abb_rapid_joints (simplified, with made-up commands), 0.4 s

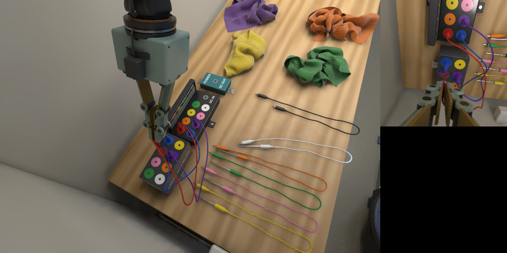R joints -10 65 49 -153 -65 88, 1070 315 170, -1 41 -91, -100 0 1, 5. Torso joints 183. Base. Camera 825 453 615, 34 -36 -87, -87 -47 -14
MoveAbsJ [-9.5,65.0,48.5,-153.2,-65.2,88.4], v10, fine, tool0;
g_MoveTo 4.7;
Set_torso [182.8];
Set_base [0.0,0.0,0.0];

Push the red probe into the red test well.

MoveAbsJ [-9.6,65.4,48.5,-153.3,-64.8,88.3], v10, fine, tool0;
g_MoveTo 0.3;
Set_base [0.0,0.1,0.0];
